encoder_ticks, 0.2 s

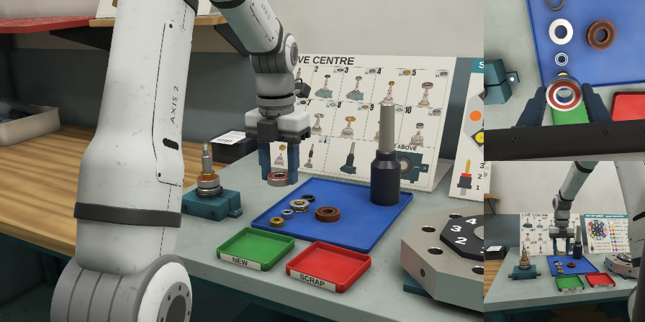R joints -15 20 106 0 55 12, 538 124 103, 0 -1 -100, 5 -100 1, 46. Torso joints 425. Base. Camera -218 -379 446, 75 58 -32, 60 -80 -6
1881,2271,3250,2043,2670,2183,46,425,0,0,2048

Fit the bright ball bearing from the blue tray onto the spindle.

1825,2257,3196,2047,2738,2236,36,425,0,0,2048
